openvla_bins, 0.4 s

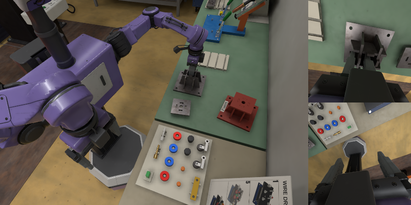R -134 114 466, 7 58 81, -55 70 -45, 94. L 200 -166 950, 7 58 81, -35 78 -52, 26. Base. Camera 767, -7 -58 -81

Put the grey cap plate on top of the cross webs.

128 128 128 128 128 128 255 126 122 116 126 127 127 70 128 128 128
